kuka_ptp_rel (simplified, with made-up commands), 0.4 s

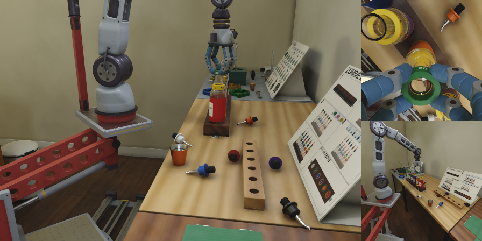R joints 47 5 116 0 58 33, 597 -305 215, 1 0 -100, 18 -98 0, 16, tips 20 -16 146, 18 16 146, -18 16 145, -18 -18 146. Torso joints 328. Base. Camera -188 -1155 400, 55 77 -31, 81 -58 -1

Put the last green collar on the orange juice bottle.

PTP_REL {A1 -0.10, A2 0.31, A3 0.30, A4 0.00, A5 -0.61, A6 0.10}
GRIP(0.7)
